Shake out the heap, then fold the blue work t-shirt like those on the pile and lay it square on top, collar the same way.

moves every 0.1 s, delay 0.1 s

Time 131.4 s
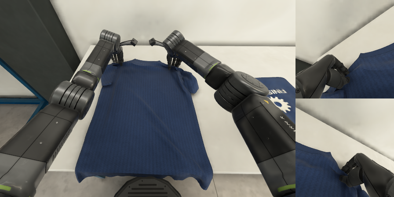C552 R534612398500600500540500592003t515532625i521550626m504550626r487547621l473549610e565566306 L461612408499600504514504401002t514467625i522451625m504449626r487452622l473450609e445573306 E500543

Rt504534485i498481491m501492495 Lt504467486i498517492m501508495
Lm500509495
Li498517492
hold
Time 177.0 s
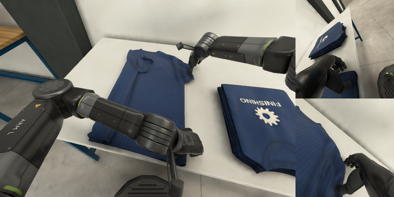C552 R562611392500600500526500596072t515503624i521590626m504590625r487591622l472593608e589538300 L530612277500600500401500484042t515482624i521425625m504425625r488424622l472422609e435571306 E500543

R499500499 L499501499
R499501499 L499502499
R499501499
R499501499 L499501499
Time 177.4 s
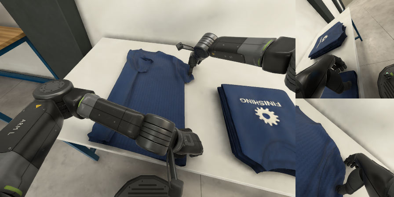C552 R562612392500600500526500596072t515503624i521590626m504590625r487591622l472593608e589539300 L530613277500600500401500484042t515482624i521425625m504425625r488424622l472422609e435571306 E500543

R499501499 L499502499
R499502499 L499502499
L499502499
R500501499 L499502499
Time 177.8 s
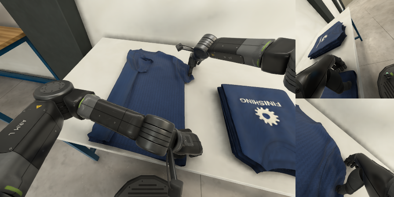C552 R562613392500600500526500596072t515503624i521590626m504590625r487591622l472593608e588539300 L530613277500600500401500484042t515482624i521425625m504425625r488424622l472422609e435572306 E500543

R500501499
R500502499
R499501499
R499501499
Lt501500501
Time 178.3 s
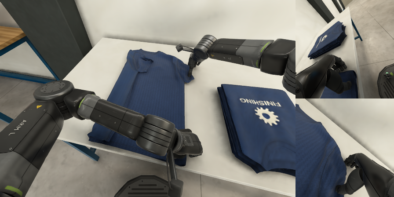C552 R562613392500600500526500596073t515503624i521590626m504590625r487591622l472593608e588540300 L530613277500600500401500484042t515481624i521425625m504425625r488424622l472422609e435572306 E500543

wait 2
Rt500506500i500496500m500495500r500496500l500496501 Lt500495500i500504500m500505500r500505500l500506500
Lt500494500
Rt500506500i500496500m500495500r500495500l500495501 L499501500i500504500m500505500r500505500l500505500
Rt501506500i500496500m500495500r500495500l500494500 Lt501494499i500504500m500505500r500506500l500505500
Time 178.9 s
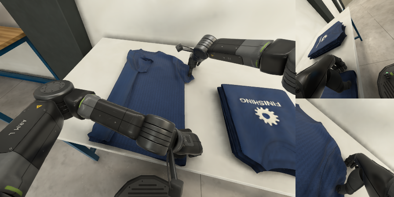C552 R562613392500600500526500596067t514505624i521587626m504587625r487588622l472589609e588540301 L530613277500600500401500484036t514480625i521428625m504429625r488428622l472427609e435572306 E500543

Rt501506500i500496500m500495500r500495500 Lt501494499i500504500m500505500r500506500l500505500
Rt501506500i500496500m500495500r500495500l500496500 Lt501495500i500504500m500505500r500506500l500505500
Rt500506501i500496500m500495500r500495500l500495500 Li500504500m500505500r500506500l500505500
Rt500506501i500495500m500495500r500495500l500495500 Lt500496500i500504500m500505500r500506500l500505500
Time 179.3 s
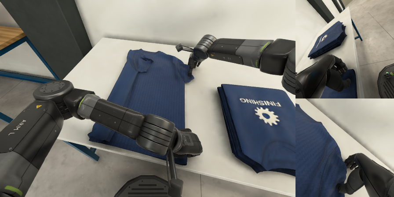C552 R562613392500600500526500596059t515508624i521583626m504581625r487582622l473583609e588540301 L530613278500600501401500484026t515474624i521432625m504435625r488435622l472432609e435572306 E500543

Ri500495500m500495500r500495500l500495500 Lt500495500i500504500m500505500r500506500l500505500
Ri500495500m500495500r500495500l500495500 Lt500494500i500504500m500505500r500506500l500505500
Ri500494500m500495500r500495500l500495500 Lt501495500i500504500m500505500r500506500l500505500
Rt501505500i500494500m500495500r500495500l500495500 Lt501494500i500504500m500505500r500506500l501505500
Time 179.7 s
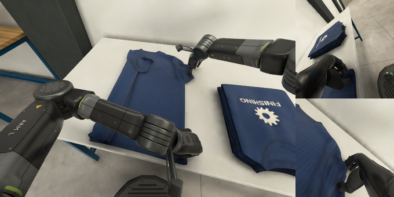C552 R562613392500600500526500596051t514510625i521577626m504574625r487576622l472576609e588540301 L530613278500600501401500484016t514470625i521437625m504441625r488442622l472439609e435572306 E500543

R500501499i500494500m500495500r500494500l500495500 Lt501494500i500504500m500505500r500506499l501505500
Rt501505500i500494500m500495500r500494500l500495500 Lt501494500i500504500m500505500r500506499l500505500
Rt501506500i500494500m500495500r500494500l500495500 Lt501493500i500504500m500506500r500505500l500505500
R500500500t500507500i500494500m500495500r500494500l500495500 Lt501493499i500505500m500506499l500505500
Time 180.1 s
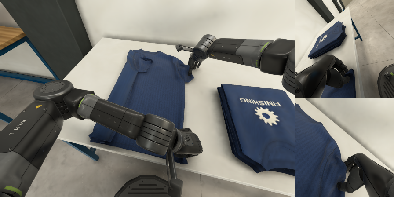C552 R562613392500600500526500597042t515512625i521569626m504568625r488568622l472569609e588540301 L530613278500600501401500484006t514465625i521442625m504447626r487450622l472445609e435572306 E500543

Rt500507500i500494500m500495500r500494500l500495500 Lt501497499i500505500l500504500
R500501500t500508500i500494500m500495500r500494500l500495500 L499501499i500506500
Rt501508500i500493500m500495500r500494500l500495500 Li500507499
R500501499t501509500i500493500m500495500r500494500l500495500 Li500508498
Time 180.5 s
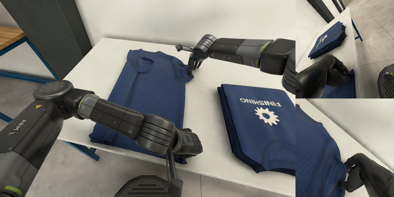C552 R561613392500600500526500596031t514516625i521562626m504561625r487561622l472563609e588540301 L530613278500600501401500484003t514465625i521445626m504450626r487452622l472451609e435572306 E500543

Rt501510500i500493500m500495500r500494500l500495500 Lt502484496i499508497m501505498
Rt500510499i500493499m500495500r500494500l500495500 Lt504473490i499512494m501508496
Rt500511499i500492499m500495500r500494499l500495500 L499502499t505465484i498516492m501510494
Rt500510499i500493498m500495499r500494499l501495500 Li498517492m501511494
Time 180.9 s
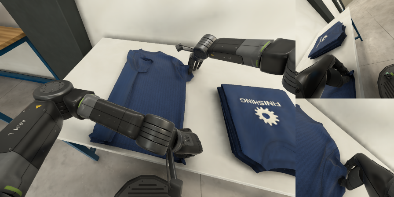C552 R561613392500600500526500597016t515524625i521554626m504555626r487553622l472557609e588540301 L530613278500600501401500484001t514465625i521449626m504450627r487452622l472451609e434572306 E500543

R500500499t501509500m500495500l501495500
Rt501503499m500495500l500495500
R501501500t501507499i499500500m500499500l500497500 L500501499t505467485
Rt502519495i499493497m500497497
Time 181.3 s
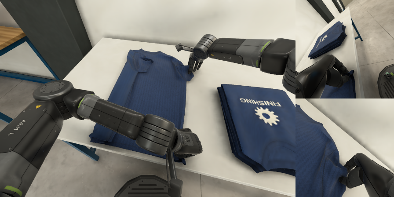C552 R561613392500600500526500596007t514528625i522549625m504550626r487547621l472550609e588540301 L530613278500600501401500484000t514464625i520448626m505449627r487452622l472451609e434572306 E500543

R500501499t503530490i498488495m500494496
Rt504535486i498483493m501492496 Lr500501499
hold
Ri499482492m501491496
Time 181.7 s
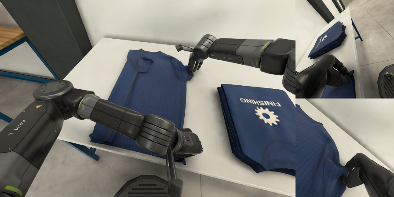C552 R561613392500600500526500596004t514532625i520550625m504551625r487547621l472549609e588540301 L530613278500600501401500484000t514464625i520448626m505449627r487452622l472451609e435572306 E500543

R500501499500500500500t504534486m500490495
Ri498483492m500489495
Rt504535486 L499502499
Rm502489495
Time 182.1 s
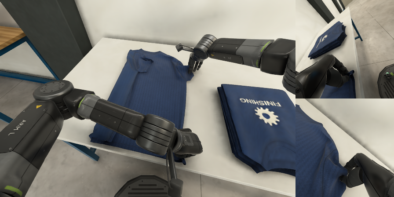C552 R561613392500600500526500596003t514531625i521549625m503551626r487547621l472549609e588540300 L530613278500600501401500484000t514464625i520448626m505449627r487452622l472451609e435572306 E500543

Rt504535485i498482491 L499501499
R500502499
Rt504535485
hold
